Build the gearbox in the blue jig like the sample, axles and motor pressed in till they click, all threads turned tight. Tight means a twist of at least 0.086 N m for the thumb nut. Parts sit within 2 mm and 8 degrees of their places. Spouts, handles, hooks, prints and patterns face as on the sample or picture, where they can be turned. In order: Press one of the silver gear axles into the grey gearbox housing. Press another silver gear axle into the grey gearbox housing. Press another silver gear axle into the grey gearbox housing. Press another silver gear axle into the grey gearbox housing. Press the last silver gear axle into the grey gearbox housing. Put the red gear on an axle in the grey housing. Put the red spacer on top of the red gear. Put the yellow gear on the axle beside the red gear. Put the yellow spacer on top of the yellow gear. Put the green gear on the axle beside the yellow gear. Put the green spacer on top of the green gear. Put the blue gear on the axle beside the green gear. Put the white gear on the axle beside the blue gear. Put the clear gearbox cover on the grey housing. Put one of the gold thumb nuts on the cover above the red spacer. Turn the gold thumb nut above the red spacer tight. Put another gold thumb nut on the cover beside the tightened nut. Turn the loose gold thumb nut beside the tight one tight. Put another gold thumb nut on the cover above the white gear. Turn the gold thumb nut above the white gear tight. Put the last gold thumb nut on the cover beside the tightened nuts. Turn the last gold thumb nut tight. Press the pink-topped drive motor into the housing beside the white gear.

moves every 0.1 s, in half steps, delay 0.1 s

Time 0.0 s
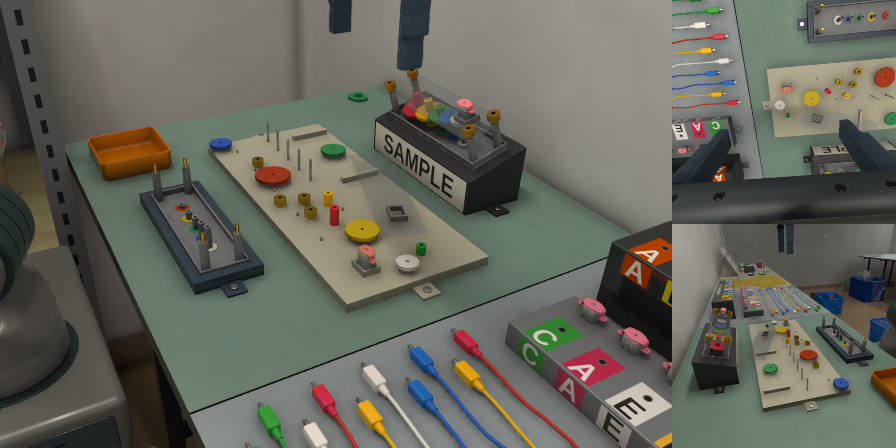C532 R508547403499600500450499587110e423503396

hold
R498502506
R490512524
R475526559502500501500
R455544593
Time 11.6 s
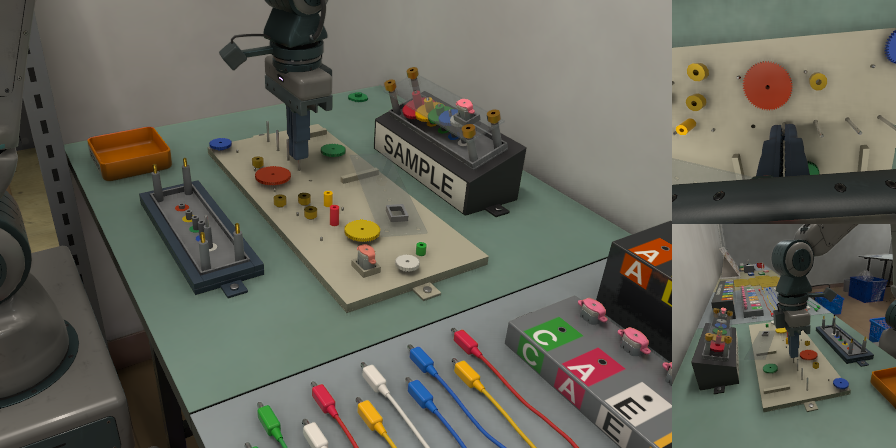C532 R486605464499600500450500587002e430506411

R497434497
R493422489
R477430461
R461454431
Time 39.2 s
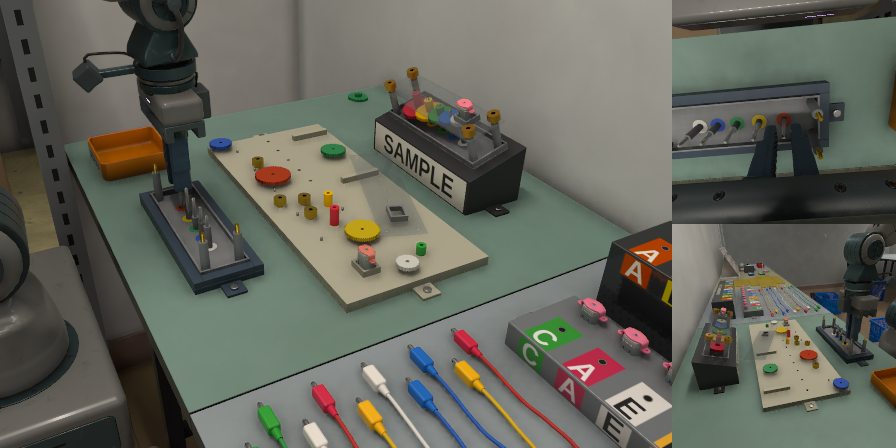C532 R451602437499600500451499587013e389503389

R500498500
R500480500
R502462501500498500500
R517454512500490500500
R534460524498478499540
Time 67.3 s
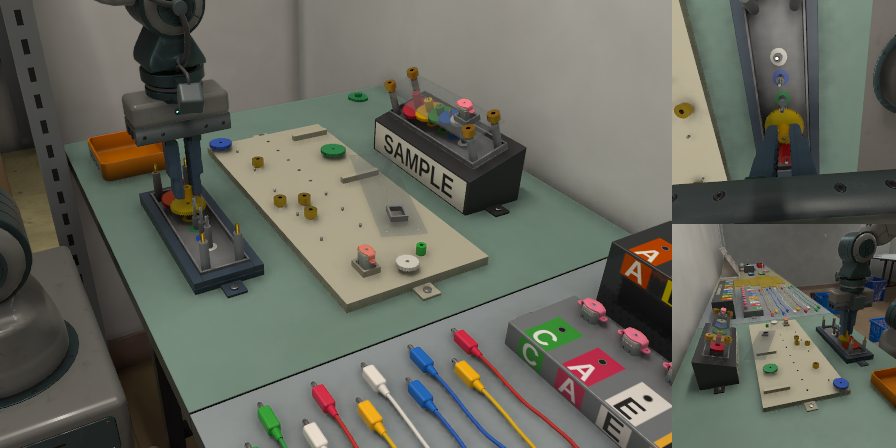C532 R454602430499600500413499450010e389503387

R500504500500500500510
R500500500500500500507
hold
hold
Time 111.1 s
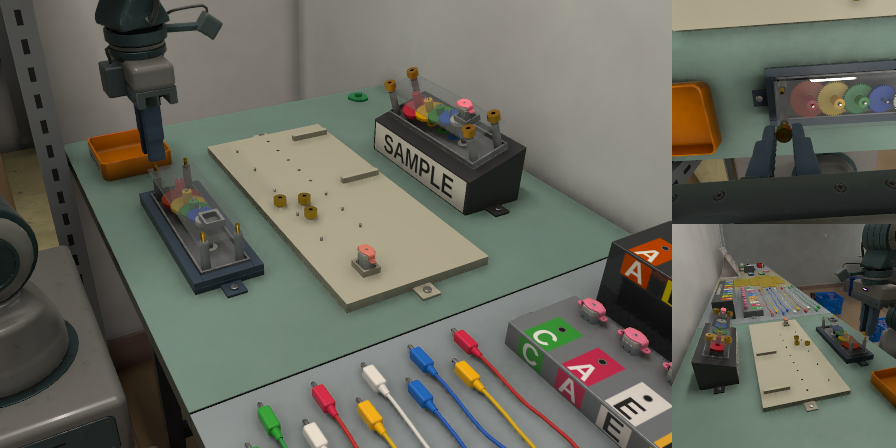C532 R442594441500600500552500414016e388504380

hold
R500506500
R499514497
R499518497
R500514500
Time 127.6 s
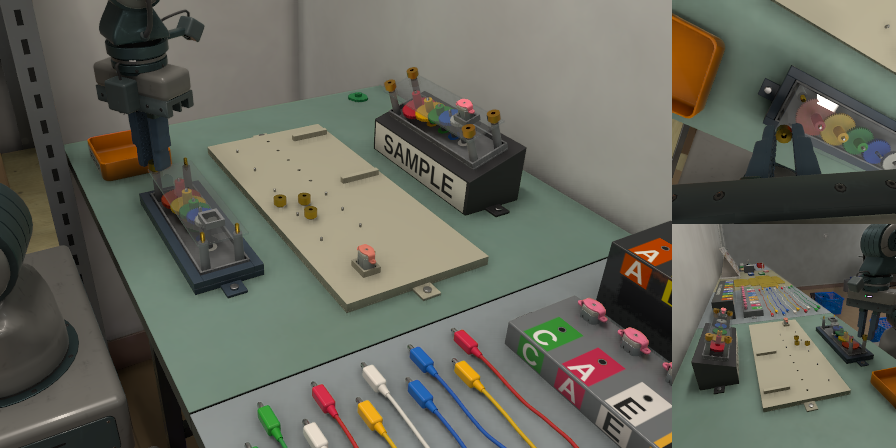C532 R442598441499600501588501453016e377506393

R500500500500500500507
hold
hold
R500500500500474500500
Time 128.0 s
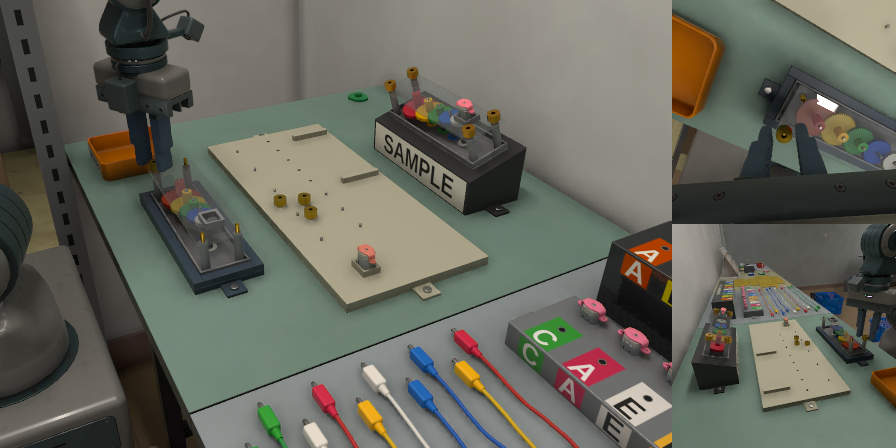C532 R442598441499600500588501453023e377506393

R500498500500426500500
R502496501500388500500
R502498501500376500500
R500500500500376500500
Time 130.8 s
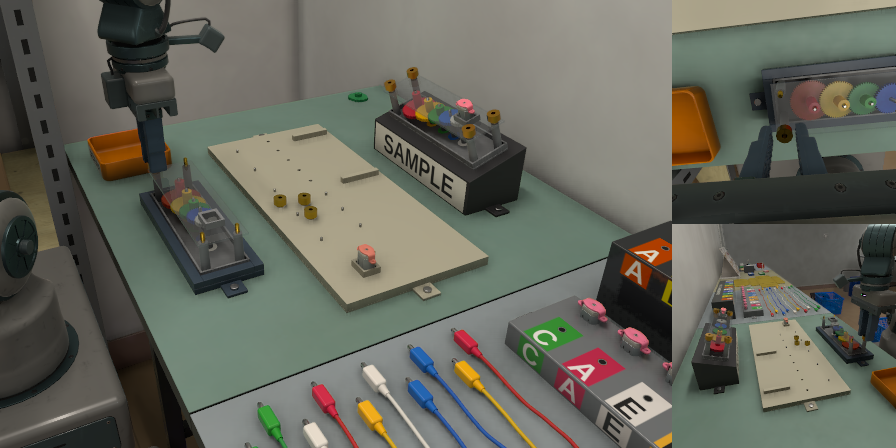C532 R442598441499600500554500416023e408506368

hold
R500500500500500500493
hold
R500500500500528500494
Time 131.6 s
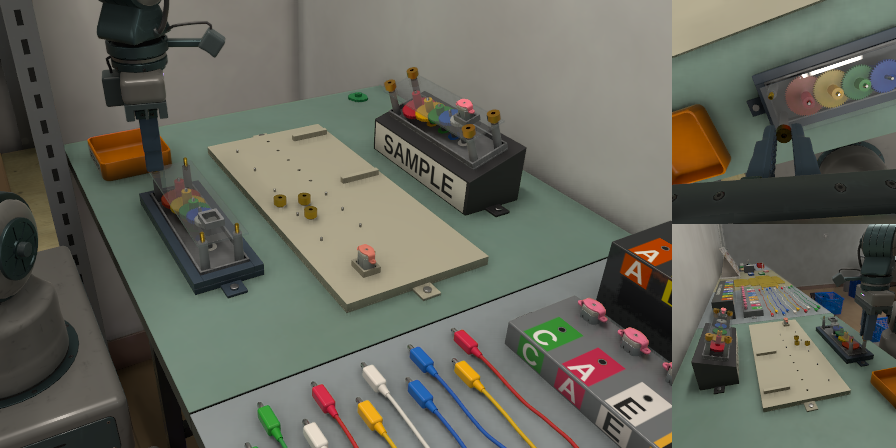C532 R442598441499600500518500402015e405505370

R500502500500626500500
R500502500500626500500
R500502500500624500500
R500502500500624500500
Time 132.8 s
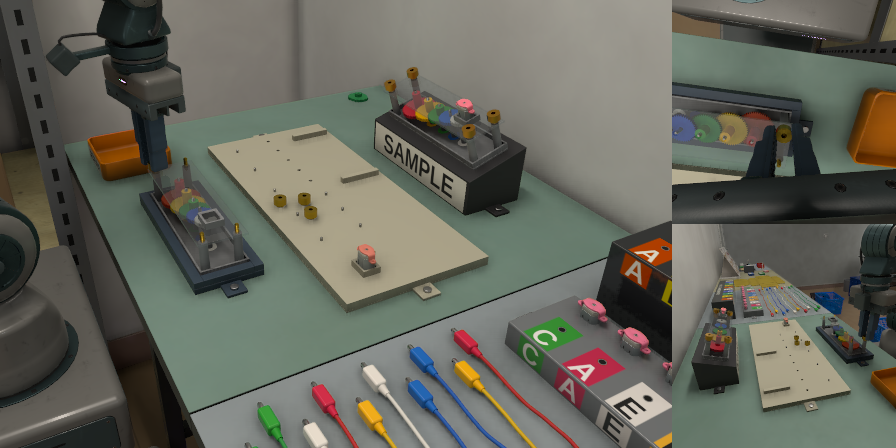C532 R442598441499600500441500581015e391504380

R502502501500624500500
R502502501500624500500
R502502501500626500500
R502502501500626500500
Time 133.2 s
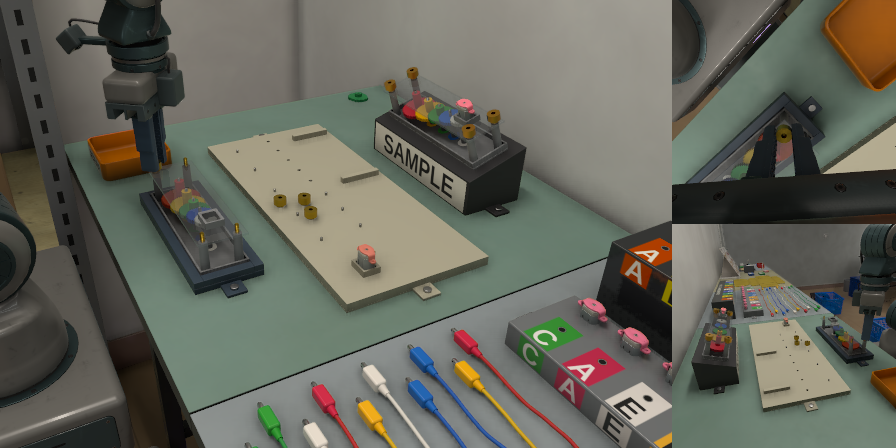C532 R442598441499600500526501597015e387504383

R502502501500626500500
R502502501501600498500
R502502501501552498500
hold
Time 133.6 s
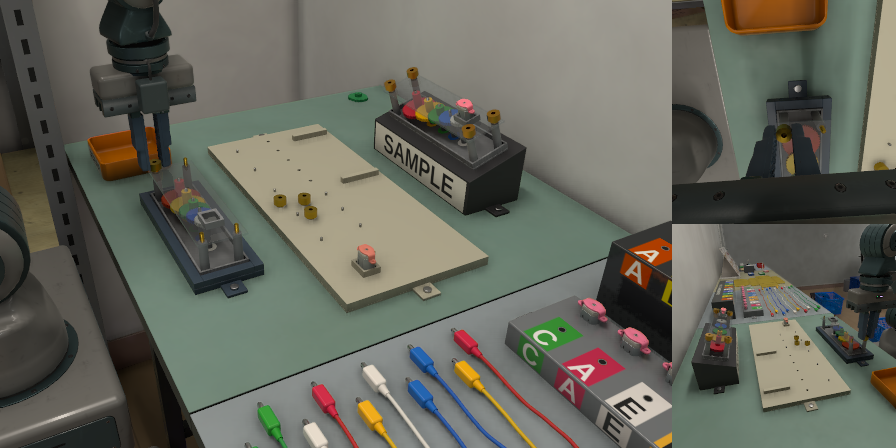C532 R442598441499600500589501546015e383504387

hold
R502500501500502500510
R502500501500502500508
hold
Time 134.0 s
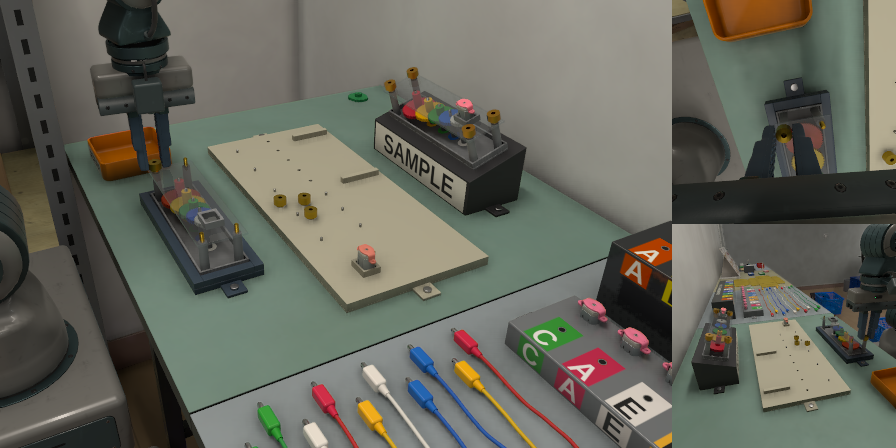C532 R442598441499600500592501540025e383504387

hold
hold
R500492500
R501482498
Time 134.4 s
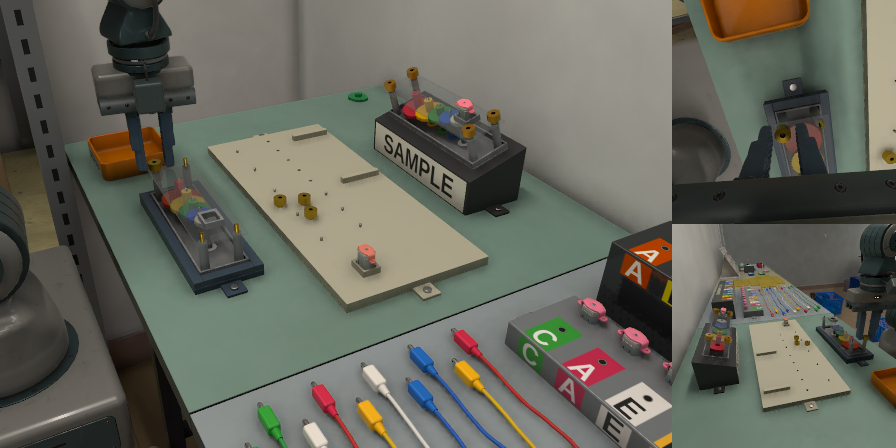C532 R442598441499600500592501539023e383504387

R511476497500496500500
R526476498500490500500
R545484498500464500500
R560492496500434500505
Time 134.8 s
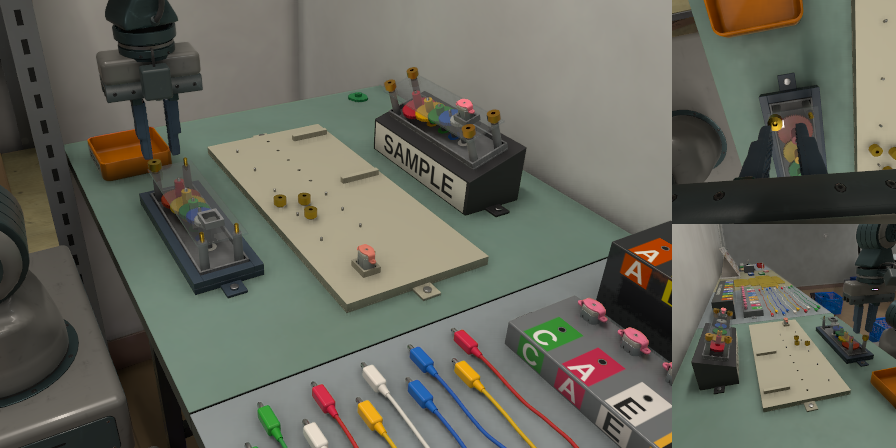C532 R446593441499600500590501544023e383504387

R573500496500412500500
R580504494500404500500
R582506495501396498500
R582506495501392498500
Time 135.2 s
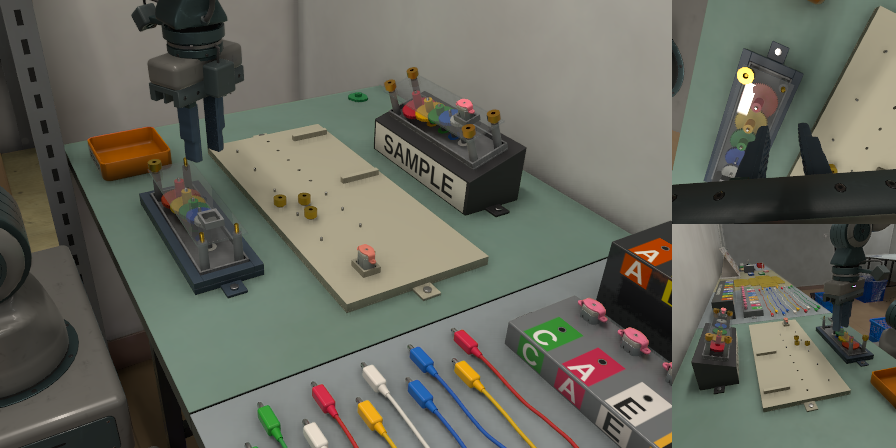C532 R461593440499600500546501589028e395502391

R577506495500390500500
R573510494500390500500
R563518495501394498500
R547526496501398498500
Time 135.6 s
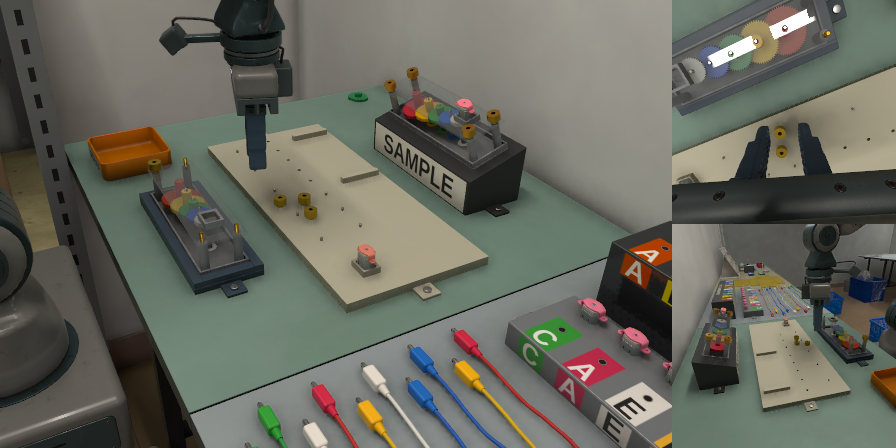C532 R477595439498600500470499596028e407502396

R528526498501406498500
R513522498501420498500
R503512499500452500500
R500504500500482500500
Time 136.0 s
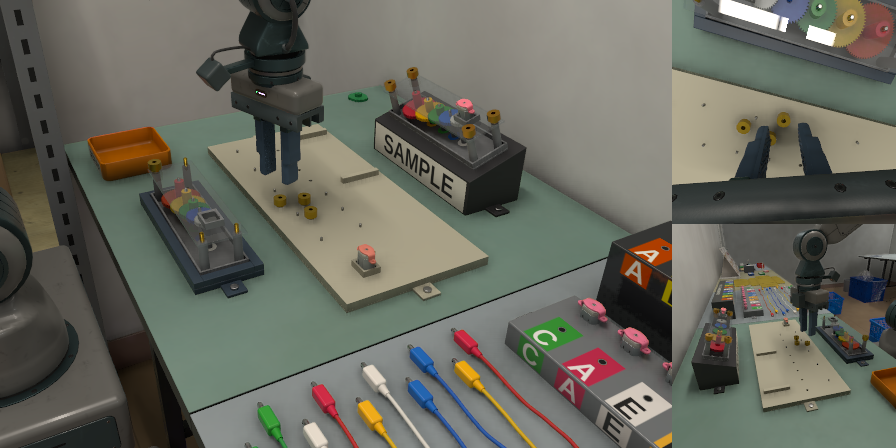C532 R482600439499600501420499561028e414502400

hold
hold
R500516500
R500534500
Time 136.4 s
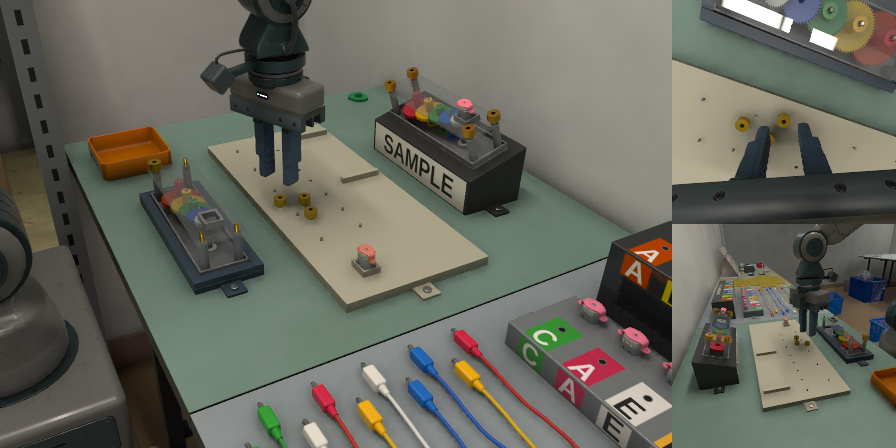C532 R482600439499600501419499558028e414502400

R500542500
R500536500
R500522500
R500510500
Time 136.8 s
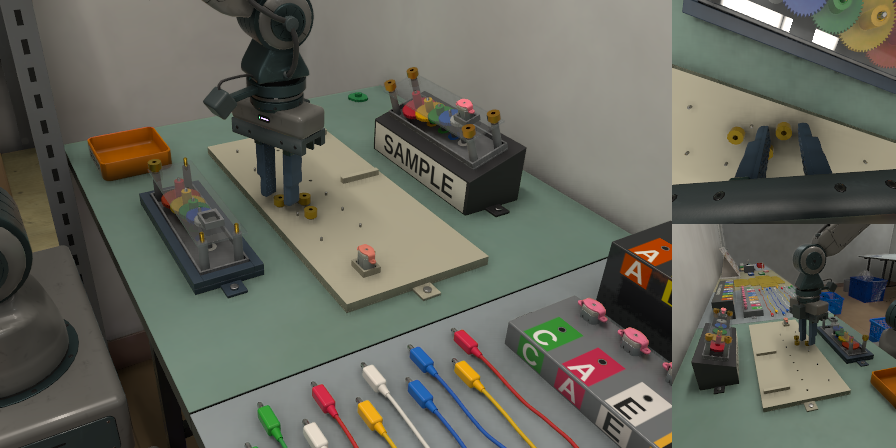C532 R482608439499600500419499558028e418503402

hold
hold
R500500500500500500492
hold
hold
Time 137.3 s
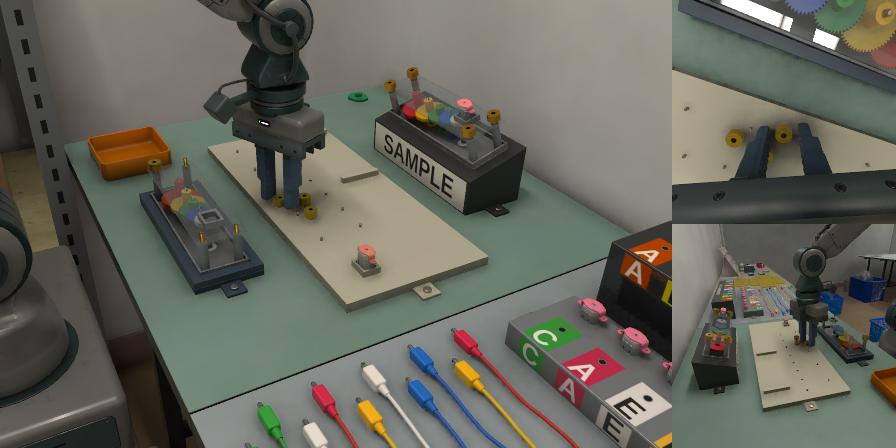C532 R482609439499600501419499558020e418503402

R500500500500500500492
hold
R500500500500500500494
hold
R500500500500500500494
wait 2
R500482500
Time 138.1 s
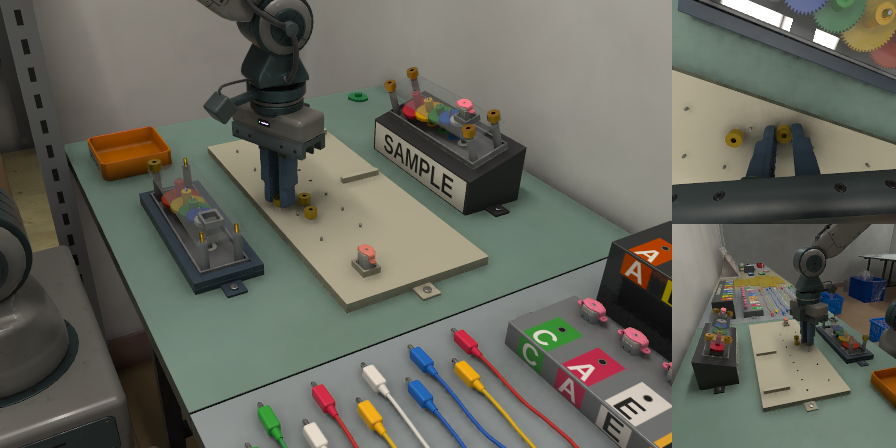C532 R482609439499600500419499558015e418503402

R498460499
R489436503
R479428506500494500500
R475440507500470500500
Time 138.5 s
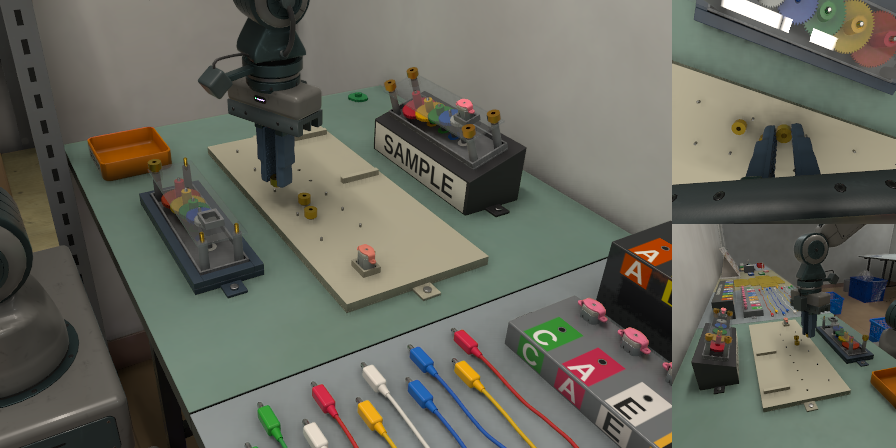C532 R481599439499600501419499558015e414502400

R473462506500446500500
R473480506500426500500
R470488507500414500500
R470492507500408500500
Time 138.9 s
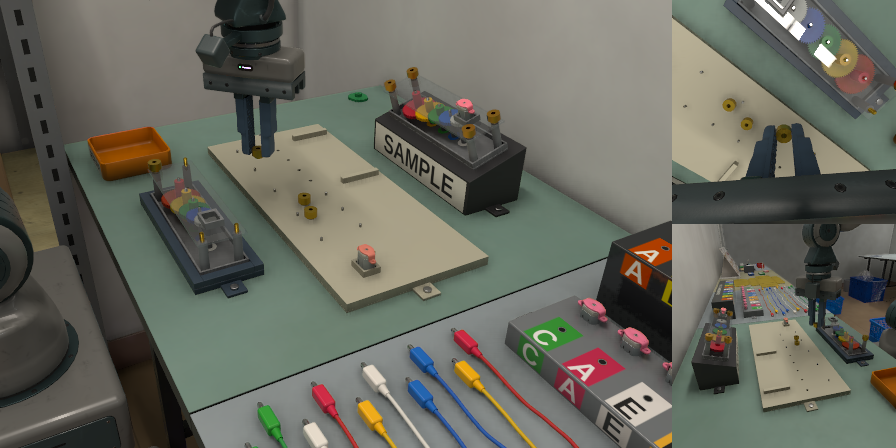C532 R475592441499600501402499520015e407502396

R470496507500402500500
R468498507500398500500
R468500507500394500500
R468500509500392500500
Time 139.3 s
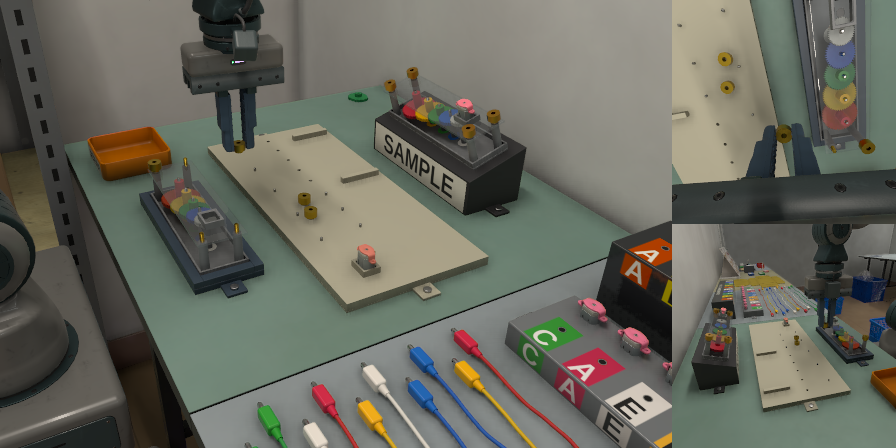C532 R468591442499600500413499451015e403502393

R468500509500392500500
R468500509500394500500
R470498507500394500500
R470500507500396500500
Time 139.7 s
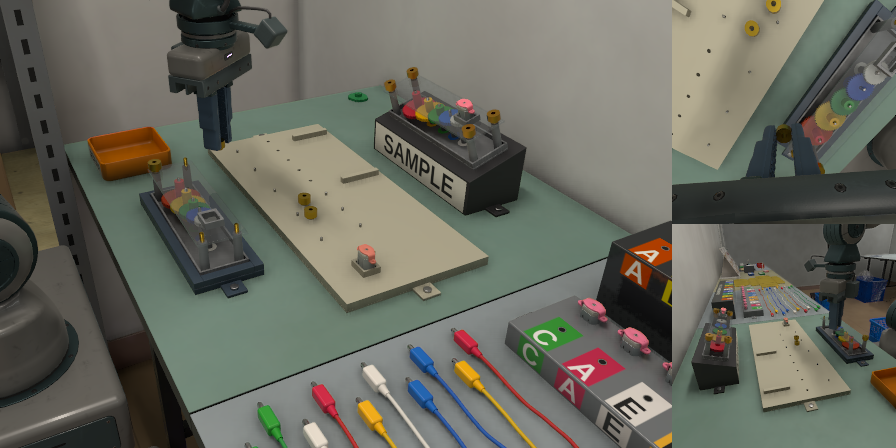C532 R462591444499600500471500404015e401502390

R470502507500400500500
R473502506502408501500
R475502505502414501500
R480504504500430500500
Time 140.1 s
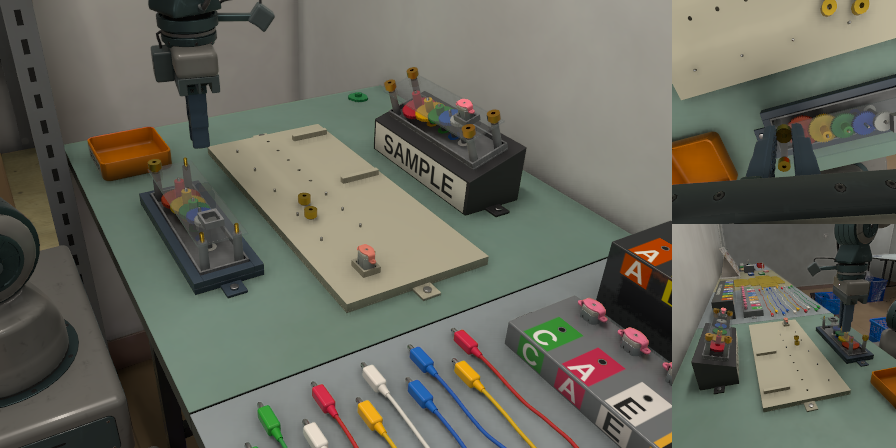C532 R456591445499600500539501408015e399502387

R482506505500448500500e505502485
R482510505500470500500e507502485
R482516505500486500500
R489512503
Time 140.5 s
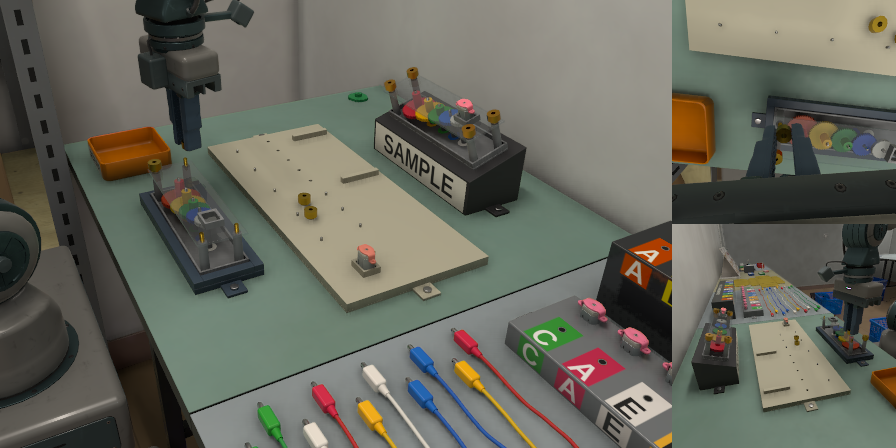C532 R452593446499600500567501426015e399502384

hold
R500500500
R500500500500500500500
hold
R500506500
R500514500
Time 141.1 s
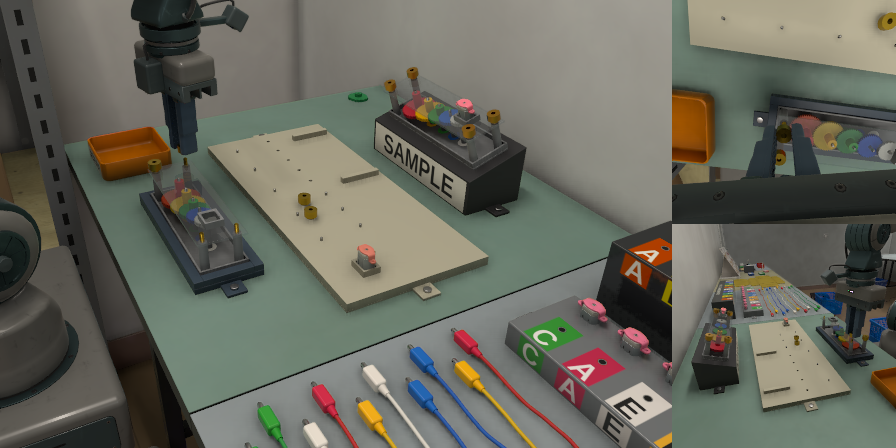C532 R451594446499600500568501426015e399502384

R500518500
R499514497
R498508499
R500502500
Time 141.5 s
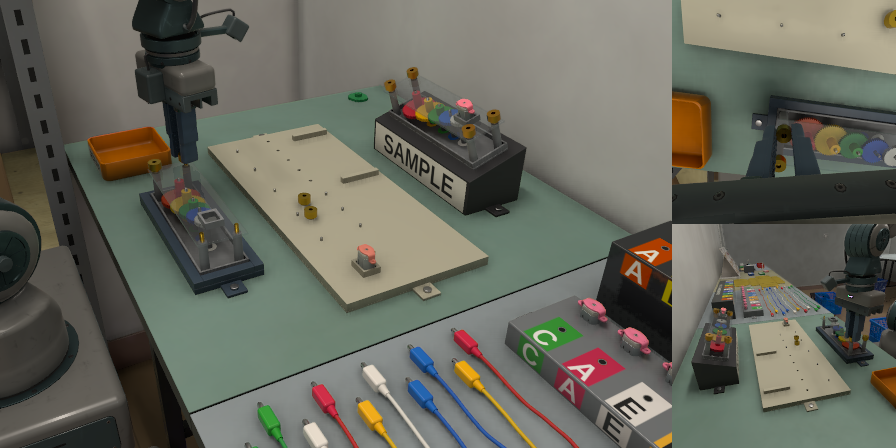C532 R451598446499600500568500426015e400502385

hold
hold
R500500500500550500500
R500500500500600500500
R500500500500622500500
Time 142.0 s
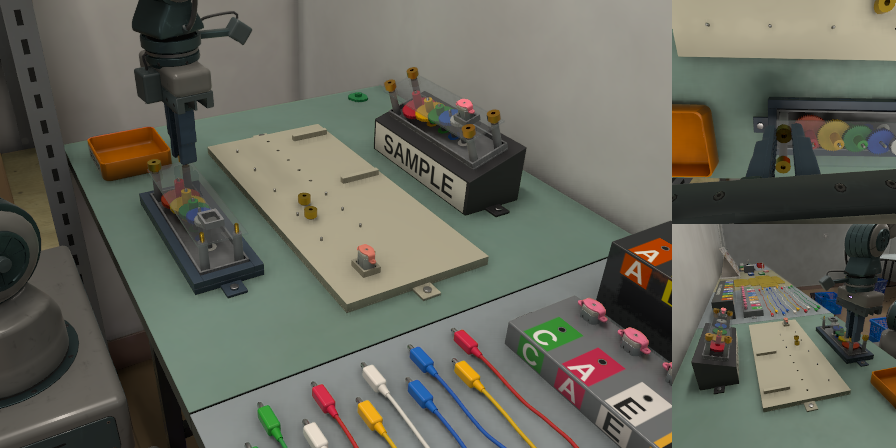C532 R451598446499600500549500413015e400502385

R500500500500624500500
R500500500500624500500
R500500500500624500500
R500500500500626500500
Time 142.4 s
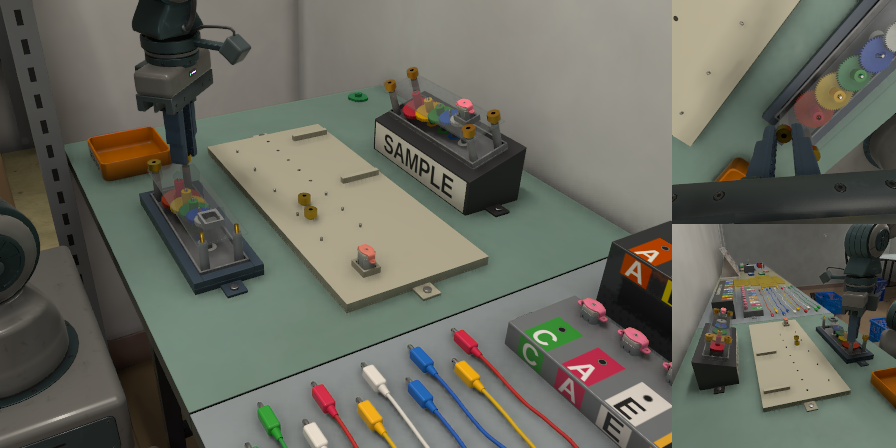C532 R451598446499600500464500407015e398502386

R500500500500626500500
R500500500500626500500
R500500500500624500500
R500500500500624500500
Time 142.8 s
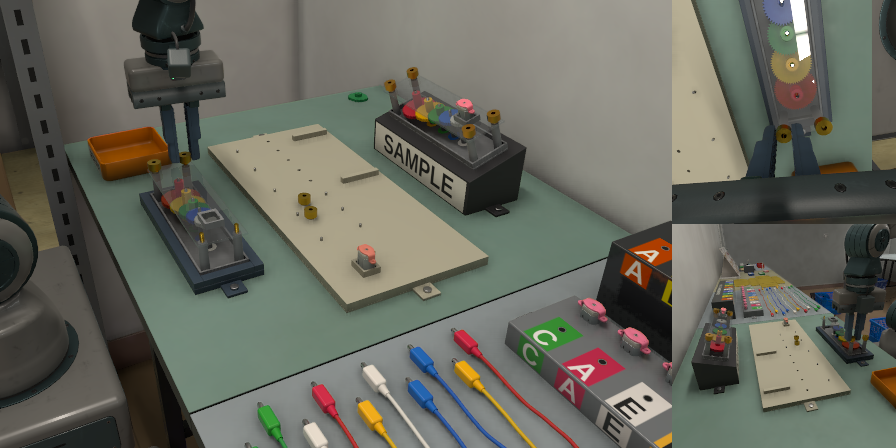C532 R451598446499600500404499470015e396502388

R500500500500626500500
R500500500500626500500
R500500500500626500500
R500500500500626500500
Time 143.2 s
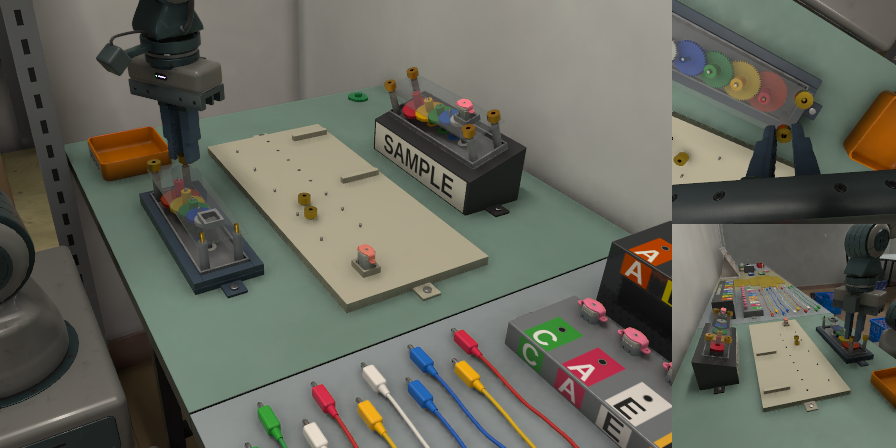C532 R451598446499600500417499556015e395502390

R500500500500626500500
R500500500500624500500
R500500500500624500500
R500500500500626500500
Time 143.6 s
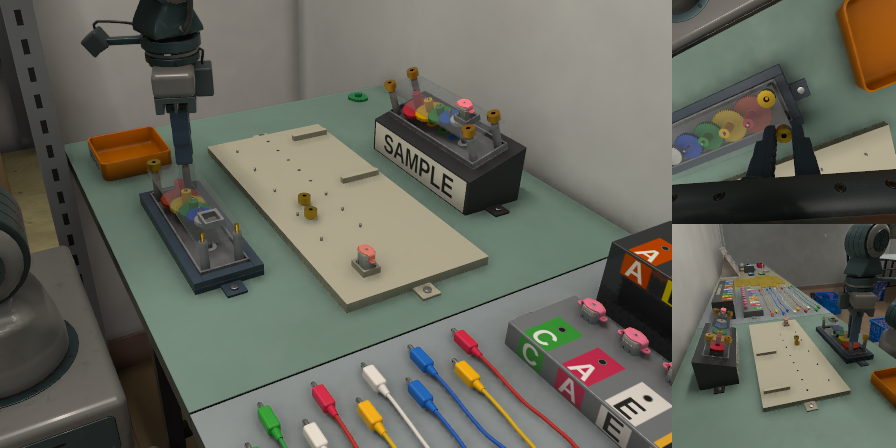C532 R451598446499600500492500600015e393502392

R500500500500626500500
R500500500500626500500
R500500500500624500500
R500500500500624500500
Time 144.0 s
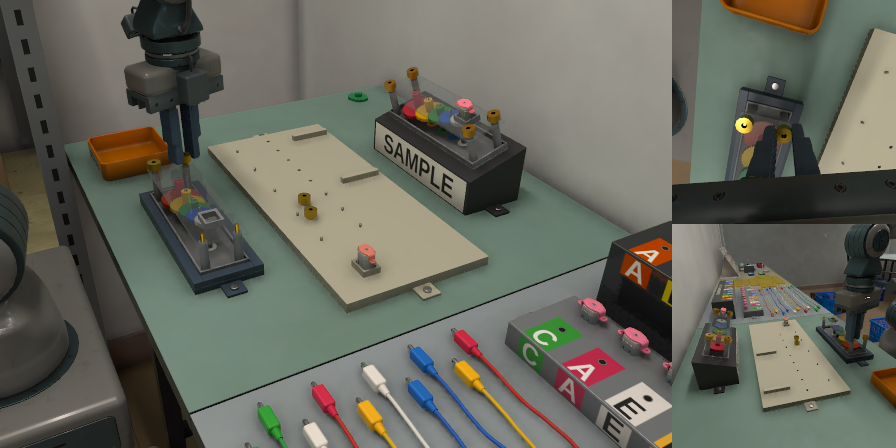C532 R451598446499600500573501568015e391503394

R501500498500618500500
R500500500500576500500
R500500500500530500500
hold
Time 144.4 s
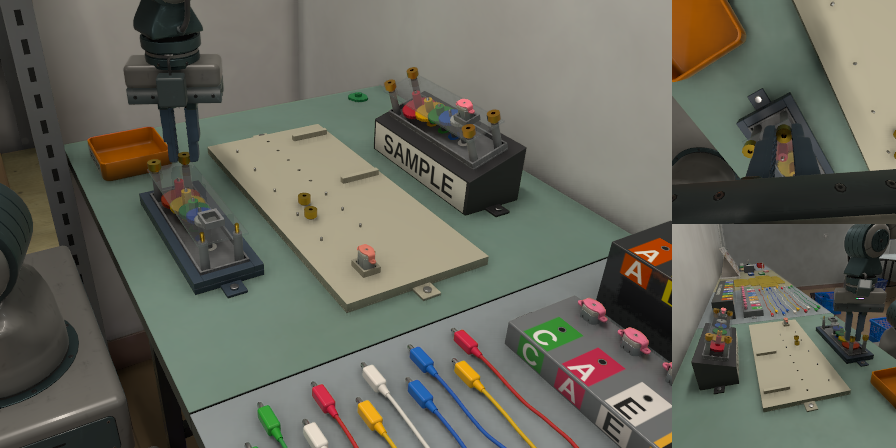C532 R451598446499600500600501508015e389503396

hold
R500500500500500500510
R500500500500500500508
hold
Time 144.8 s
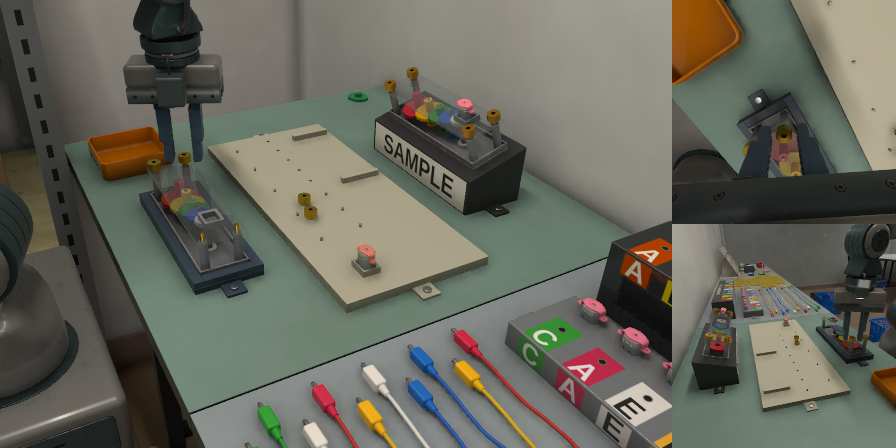C532 R451598446499600500600501507025e389503396

hold
R500500500502492501500
R500498500502450501500
R500496500500404500500
